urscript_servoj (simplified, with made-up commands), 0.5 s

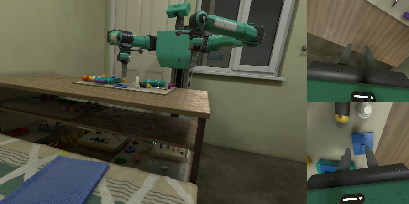R joints 89 16 -95 74 91 -84 -67, 678 -42 841, 0 0 -100, 82 57 0, 34. L joints 94 56 -89 98 93 -94 -18, 599 339 930, -1 0 -100, -87 -50 1, 30. Torso joints 534. Camera 1447 623 921, -84 -49 -23, -52 85 8
right: servoj([1.5590, 0.2874, -1.6657, 1.2940, 1.5862, -1.4665, -1.1662])
right: rq_move(176)
left: servoj([1.6461, 0.9798, -1.5510, 1.7115, 1.6284, -1.6488, -0.3116])
left: rq_move(185)
set_torso([0.534])

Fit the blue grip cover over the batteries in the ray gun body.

right: servoj([1.5393, 0.2686, -1.6644, 1.2110, 1.5710, -1.4539, -1.1265])
